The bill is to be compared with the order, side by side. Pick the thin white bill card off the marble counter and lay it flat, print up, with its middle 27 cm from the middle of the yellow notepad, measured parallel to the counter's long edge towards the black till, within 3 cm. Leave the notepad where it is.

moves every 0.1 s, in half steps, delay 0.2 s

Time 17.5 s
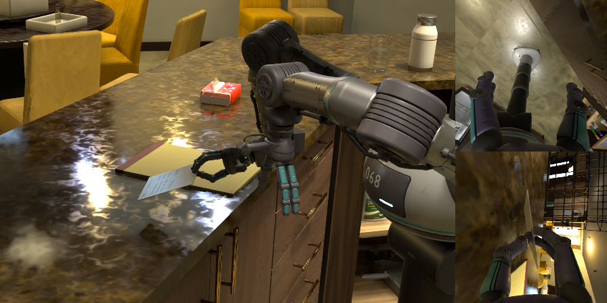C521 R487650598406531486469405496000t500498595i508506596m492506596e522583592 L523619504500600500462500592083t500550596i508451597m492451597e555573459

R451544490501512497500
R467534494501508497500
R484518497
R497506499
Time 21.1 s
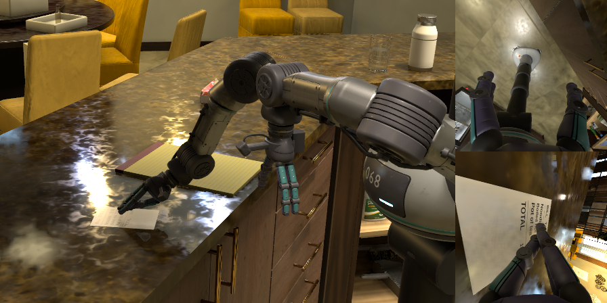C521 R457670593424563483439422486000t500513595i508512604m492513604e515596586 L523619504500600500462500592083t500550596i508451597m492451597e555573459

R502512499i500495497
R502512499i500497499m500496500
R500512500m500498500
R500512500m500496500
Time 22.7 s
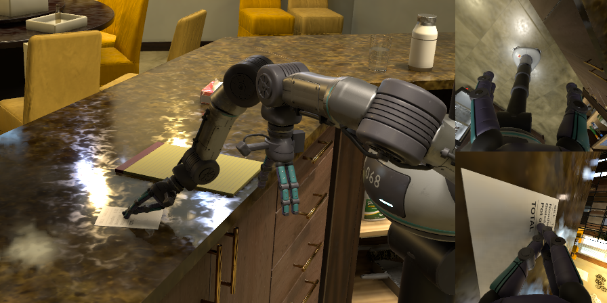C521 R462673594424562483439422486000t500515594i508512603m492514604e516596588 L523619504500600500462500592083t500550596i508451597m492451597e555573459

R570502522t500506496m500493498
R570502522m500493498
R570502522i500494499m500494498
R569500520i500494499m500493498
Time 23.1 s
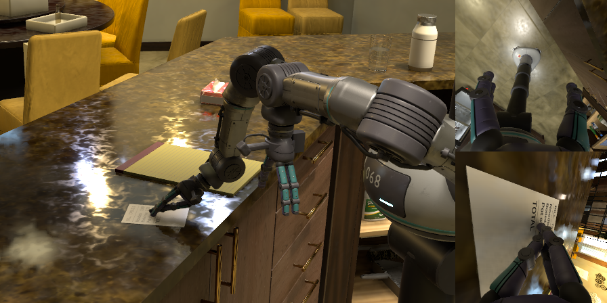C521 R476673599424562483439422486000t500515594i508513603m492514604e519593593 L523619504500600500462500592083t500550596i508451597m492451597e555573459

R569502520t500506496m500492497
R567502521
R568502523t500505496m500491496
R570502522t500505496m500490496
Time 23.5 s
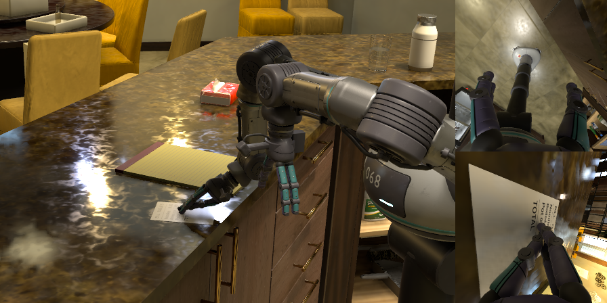C521 R491673603424562483439422486000t500515594i508513603m492514604e522593597 L523619504500600500462500592083t500550596i508451597m492451597e555573459

R562502518t500505496i500494499m500491497
R546502513t500506496m500491498
R528502508m500491498
R514502504i500493499m500490498
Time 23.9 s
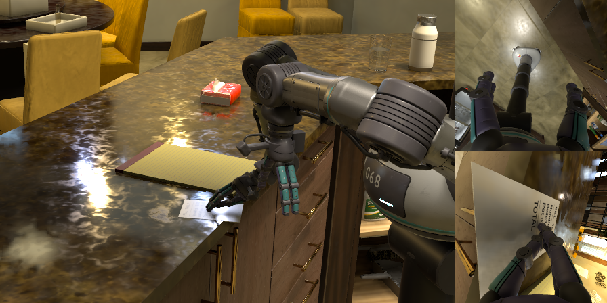C521 R504673607424562483439422487000t500515594i508514603m492512602e525594600 L523619504500600500462500592083t500550596i508451597m492451597e555573459

Ri500494500m500493499
Ri500495500m500492499
Rm500491499
R496494499i500498500m500490498
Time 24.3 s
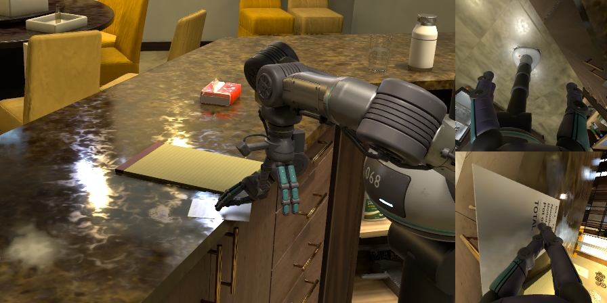C521 R506673607424562483439422487000t500516594i508515604m492513603e525595600 L523619504500600500462500592083t500550596i508451597m492451597e555573459

R485480498i500497500m500489498
R482458497m500491498
R491430497t500506496m500498500
R497432499m500499500
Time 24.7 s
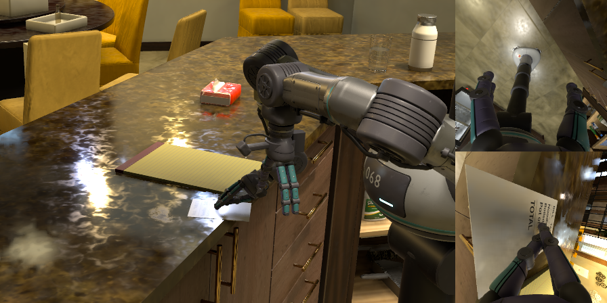C521 R504670607424563483439422487000t500515594i508514604m492510603e523591597 L523619504500600500462500592083t500550596i508451597m492451597e555573459

R500462500t500506496m500499500
R500490500t500505496m500497499
hold
Ri500498499
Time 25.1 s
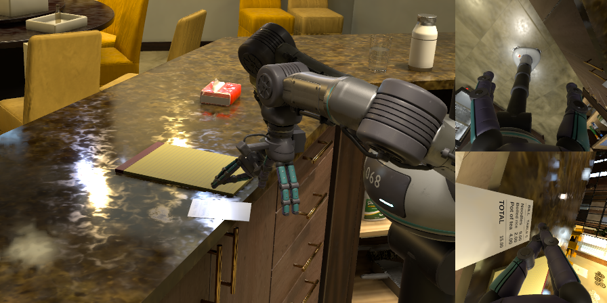C521 R504660607424563483439422487000t500515594i508514604m492511603e522584592 L523619504500600500462500592083t500550596i508451597m492451597e555573459

Rt500502498i500500499m500499500
Rt500487506i500511500m500511502
Rt500467509i500524498m500526499
Rt500448506i500532495m500534495
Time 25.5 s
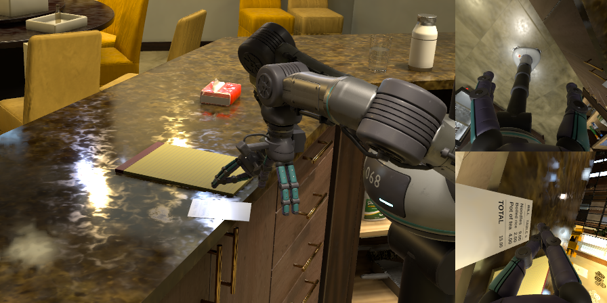C521 R503660607424563483439422487000t500514594i508513603m492512603e522584592 L523619504500600500462500592083t500550596i508451597m492451597e555573459

Rt500449499i500527494m500531492
Rt500465495m500521493
Rt500482495i500510496
Rt500490496m500506498
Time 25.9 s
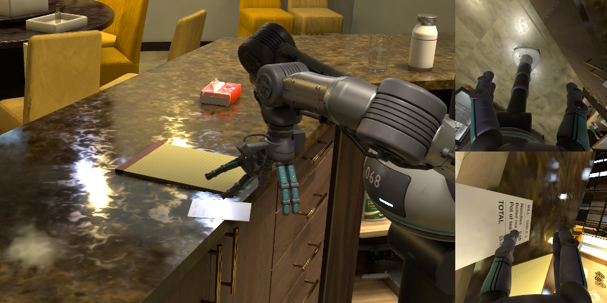C521 R503660607424563483439422487068t500464601i508544600m492541601e522584592 L523619504500600500462500592083t500550596i508451597m492451597e555573459

Rm500505498
R506500500501500502500t500500499i500498499m500500498
R518500498499500504500t500505500i500493500m500495499
R530500497499500509500t500509500i500490500m500491499
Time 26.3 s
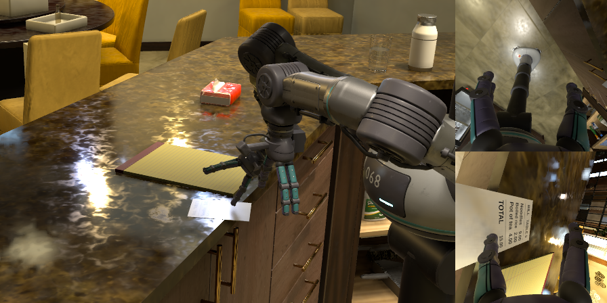C521 R504660607424562483439422486083t500450597i508550597m492549598e522585592 L523619504500600500462500592083t500550596i508451597m492451597e555573459

R541500498498498513500t500510500i500490500m500492499
R545502496497498516500t500509499i500490499m500491499
R545504496495500516500t500507499i500490499m500490499
R539504496495500516500t500506499i500489499m500489499
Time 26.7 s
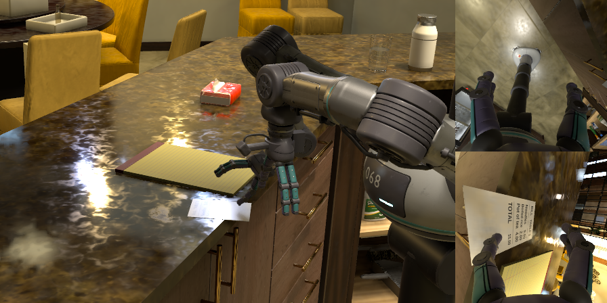C521 R510660606419556482445417487067t500461597i508539597m492539597e525588598 L523619504500600500462500592083t500550596i508451597m492451597e555573459

R535504497497500516500t500506500i500489500m500489500
R529506497497500516500t500506500i500495500m500495500
R525510499497500516500t500507500i500495500m500495500
R521518500497500516500t500508500i500496500m500495500
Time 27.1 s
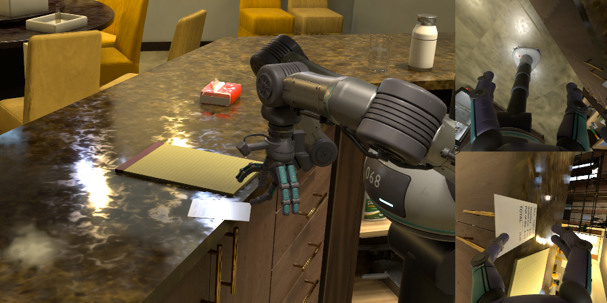C521 R518661606413546480456411490047t500468596i508526597m492527597e530594605 L523619504500600500462500592083t500550596i508451597m492451597e555573459

R518524498497500516500t500498500i500498500m500498500
R516530499497500516500t500504499i500492499m500493499
R514536498497500516500t500502500i500498500m500498500
R510536499498500513500
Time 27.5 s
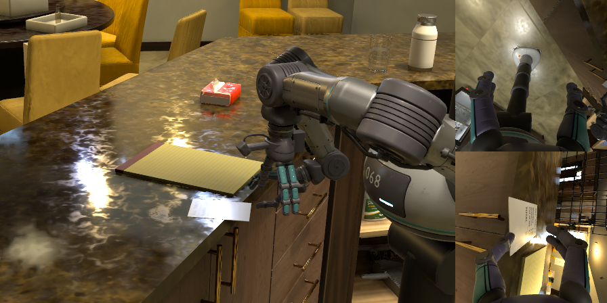C521 R523665605408534479467406492039t500473596i508523597m492523597e538602612 L523619504500600500462500592083t500550596i508451597m492451597e555573459

R506528500497500511500t500509498i500496499m500495499
R502516499498500507500t500502500i500501500m500501500
R500506500
Ri500503501
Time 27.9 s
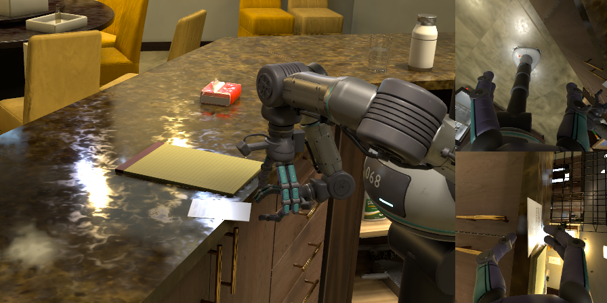C521 R524672605406525479476403495028t500479595i508519596m492519596e546609615 L523619504500600500462500592083t500550596i508451597m492451597e555573459

hold
hold
R488500495t500504500i500497500m500497500
R475502493t500505500i500495500m500495500
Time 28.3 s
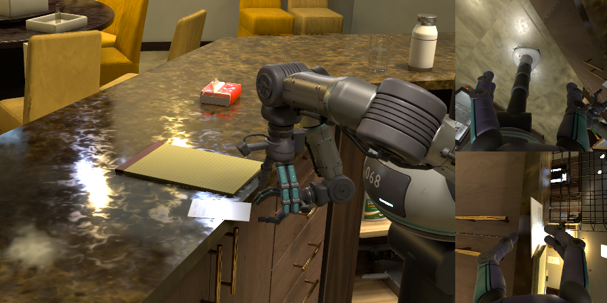C521 R524672605405524479476403494032t500478596i508521597m492521596e546609615 L523619504500600500462500592083t500550596i508451597m492451597e555573459

R466502492t500505500i500495500
R466500492t500505500i500495500m500496500
R472500492t500505500i500495500m500496500
R479500494t500505500i500495500m500496500
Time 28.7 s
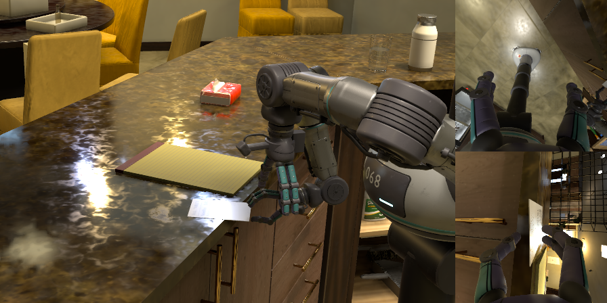C521 R519673604405525479476403494023t500483596i508517597m492517596e544608615 L523619504500600500462500592083t500550596i508451597m492451597e555573459

R489500497t500505500i500495500m500496500
Rt500505500i500495500m500496500
Rt500505500i500495500m500496500
Rt500505500i500495500m500496500
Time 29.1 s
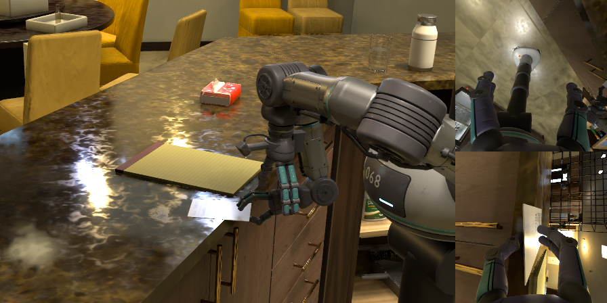C521 R515673603405525479476403494012t500489596i508511597m492513596e543608614 L523619504500600500462500592083t500550596i508451597m492451597e555573459

Rt500505500i500495500m500496500
Rt500505500i500495500m500496500
Rt500504500i500495500m500496500
Rt500501499i500499499m500496500
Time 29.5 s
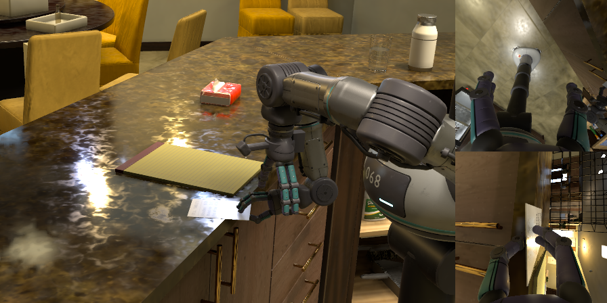C521 R515673603405525479476403494002t500494596i508506597m492508596e543608614 L523619504500600500462500592083t500550596i508451597m492451597e555573459

Rt500500499i500499499m500495500
Rt500504498i500496498m500499499
Rt500510496i500492497m500497498
Rt500515492i500489495m500493496
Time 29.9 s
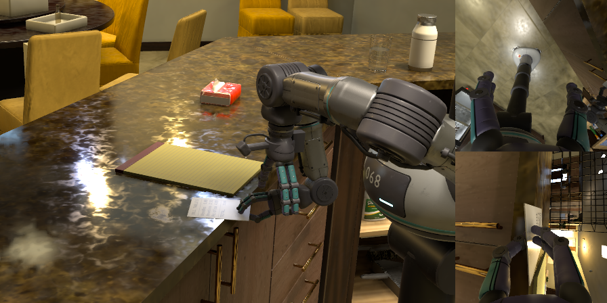C521 R515673603405525479476403494000t500494596i508505597m492505597e543608614 L523619504500600500462500592083t500550596i508451597m492451597e555573459

Rt500515492i500488495m500490496
Rm500490495
R500496500
R496480499i500488494
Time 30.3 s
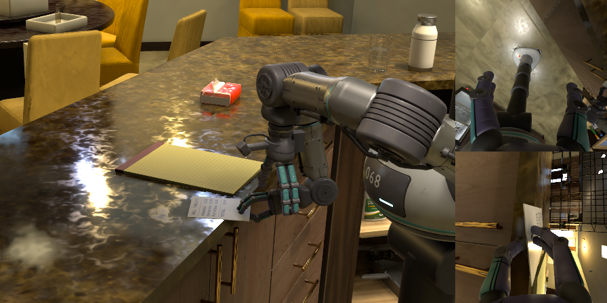C521 R515673603405525479476403494000t500497596i508504597m492505596e543608614 L523619504500600500462500592083t500550596i508451597m492451597e555573459

R489460497
R477442493
R462432491500502500500e454434466
R443434486499510498500
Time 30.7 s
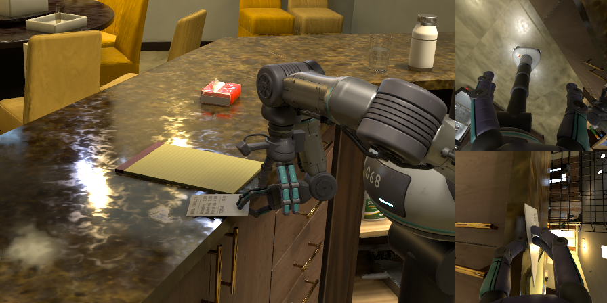C521 R513667603405525479476403495000t500497596i508504597m492505596e537601611 L523619504500600500462500592083t500550596i508451597m492451597e555573459

R429442482501518496500
R420454479500524492500
R415466476500526492500
R415486476500522494500
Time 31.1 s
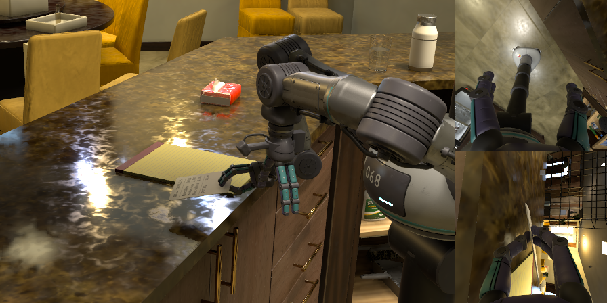C521 R500654600405527487473404497000t500497596i508504597m492505596e529586601 L523619504500600500462500592083t500550596i508451597m492451597e555573459

R420508479500518494500
R423532482500516494500
R428548483501514496500
R443548486501508497500
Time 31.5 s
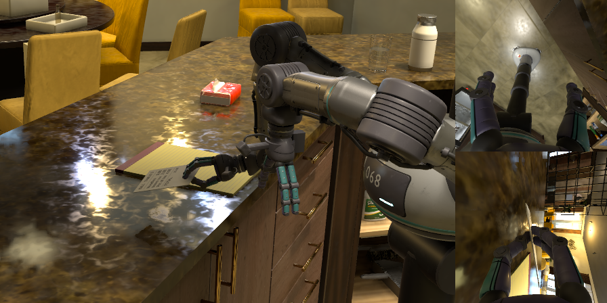C521 R482653595405532502468405501000t500497596i508504597m492505596e526585598 L523619504500600500462500592083t500550596i508451597m492451597e555573459

R462538491499506498500
R482522495
hold
hold
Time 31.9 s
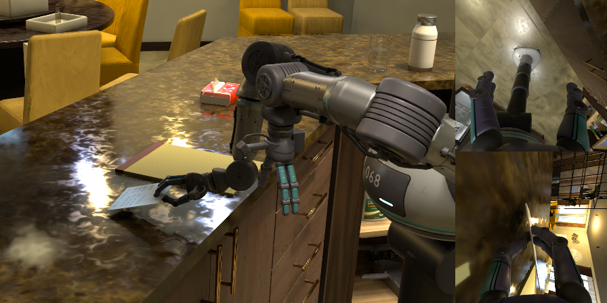C521 R471662593406534509466406504000t500497596i508504597m492505596e523594598 L523619504500600500462500592083t500550596i508451597m492451597e555573459

hold
hold
R498498501500500492500t500510495i500491496m500493497
R496498499498500482500t500503499i500497499m500497499
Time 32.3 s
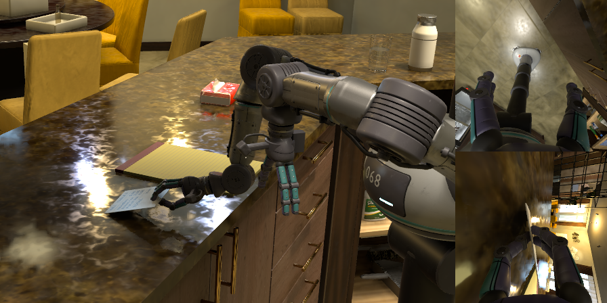C521 R471662593406534509466406504000t500497596i508504597m492505596e523594598 L523619504500600500462500592083t500550596i508451597m492451597e555573459

R494500500498500473500t500499500i500501500m500501500
R494502500499498471500
R496504499499498469500m500501500
R498506501497500470500t500500499i500501500m500501500
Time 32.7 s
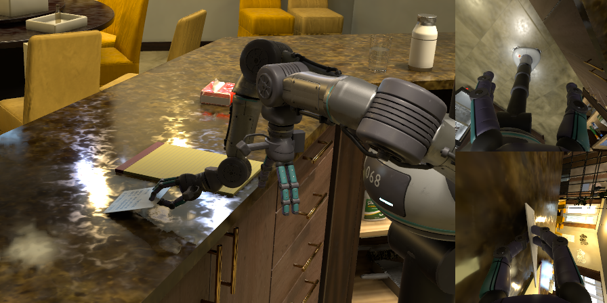C521 R470663593412547508453412504000t500495597i508505598m492506597e522588595 L523619504500600500462500592083t500550596i508451597m492451597e555573459

R500508500497500470500t500497500i500503500m500503500
R500512500497500470500t500492499i500508499m500507500
R500516500497500471500t500489499i500510499m500510500
R504516499499500475500t500489499i500510499m500510500
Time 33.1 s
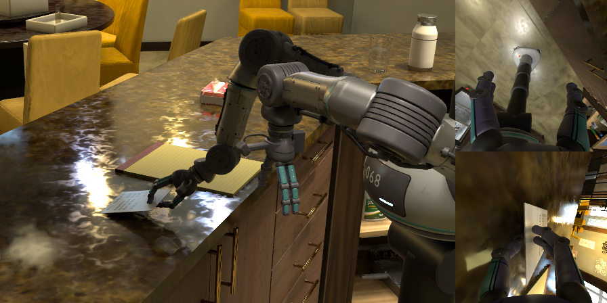C521 R470665593425566506434425506004t500493596i508507598m492508597e521584591 L523619504500600500462500592083t500550596i508451597m492451597e555573459

R520510498499500484500t500493500
R537504497i500503500m500503500
R543500497
R541498496
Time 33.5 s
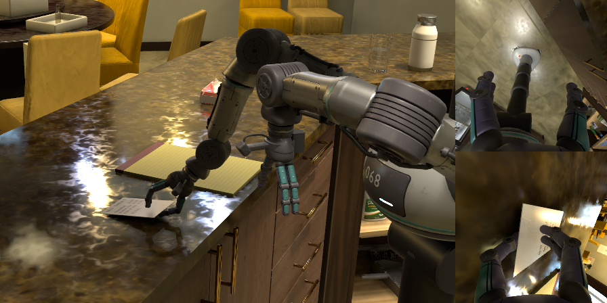C521 R473668593436577506423436507025t500482596i508517596m492518597e521583590 L523619504500600500462500592083t500550596i508451597m492451597e555573459

R526498496
hold
hold
hold
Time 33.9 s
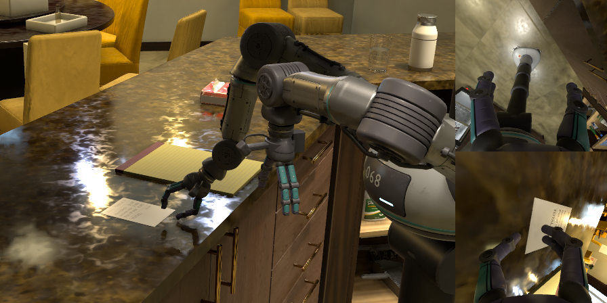C521 R480667592436577506424436507025t500481596i508518597m492518597e522581590 L523619504500600500462500592083t500550596i508451597m492451597e555573459

R513462500t500496500i500504500m500504500
R525424499t500492500i500508500m500507500
R530406497501502502500t500490500i500511500m500510500
R529414497t500491500i500510500m500509500
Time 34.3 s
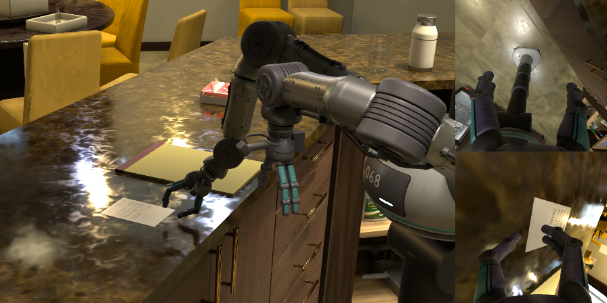C521 R481662592436577505424436506029t500480596i508519597m492520597e526574589 L523619504500600500462500592083t500550596i508451597m492451597e555573459

R519446500
Ri500503500
hold
hold
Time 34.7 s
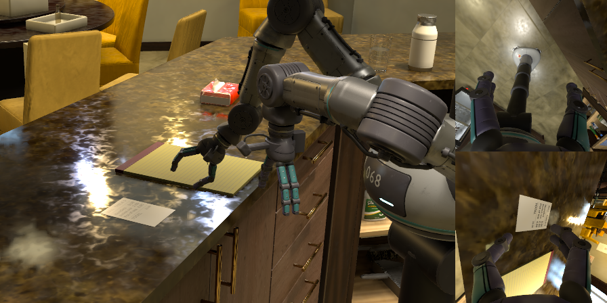C521 R486648592436576506424435507048t500470596i508530597m492529597e534563587 L523619504500600500462500592083t500550596i508451597m492451597e555573459

hold
hold
hold
hold
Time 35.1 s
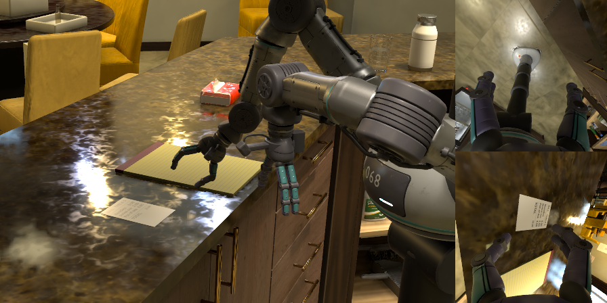C521 R486648592436576506424435507049t500469596i508530597m492530597e534563587 L523619504500600500462500592083t500550596i508451597m492451597e555573459

hold
hold
R500498500
hold
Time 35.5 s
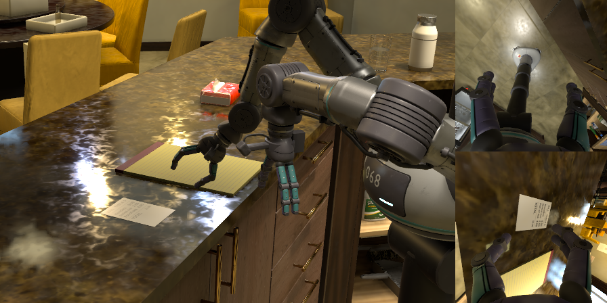C521 R486648592436576506424435507049t500469596i508530597m492530597e534563587 L523619504500600500462500592083t500550596i508451597m492451597e555573459

hold
hold
hold
hold
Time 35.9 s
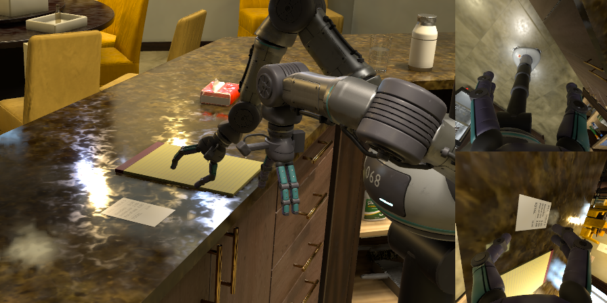C521 R486648592436576506424435507049t500469596i508530597m492530597e534563587 L523619504500600500462500592083t500550596i508451597m492451597e555573459

hold
hold
hold
hold
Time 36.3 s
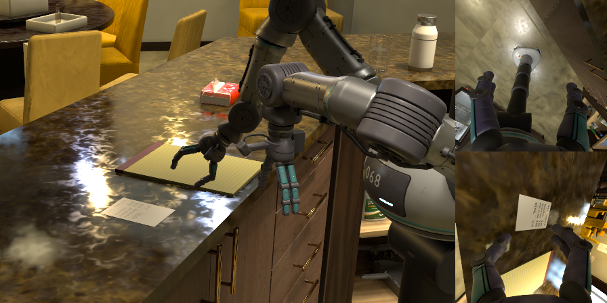C521 R486648592436576506424435507049t500469596i508530597m492530597e534563587 L523619504500600500462500592083t500550596i508451597m492451597e555573459

done
